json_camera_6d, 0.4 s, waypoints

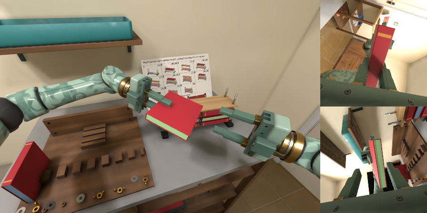R 161 39 360, -84 -33 43, -1 80 60, 56. L 18 1 405, 86 44 -27, 20 -77 -60, 22. Base. Head 18 37. Camera 510, 0 -80 -60
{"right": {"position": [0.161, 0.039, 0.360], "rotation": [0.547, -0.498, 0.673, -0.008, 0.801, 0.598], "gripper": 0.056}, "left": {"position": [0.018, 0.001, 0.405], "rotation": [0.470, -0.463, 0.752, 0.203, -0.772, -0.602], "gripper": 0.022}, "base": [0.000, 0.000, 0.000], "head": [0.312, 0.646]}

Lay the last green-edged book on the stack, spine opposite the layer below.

{"right": {"position": [0.133, 0.029, 0.364], "rotation": [0.518, -0.514, 0.684, -0.008, 0.796, 0.605], "gripper": 0.056}, "left": {"position": [0.055, 0.001, 0.403], "rotation": [0.544, -0.499, 0.674, -0.002, -0.804, -0.594], "gripper": 0.000}, "base": [0.000, 0.000, 0.000], "head": [0.314, 0.646]}
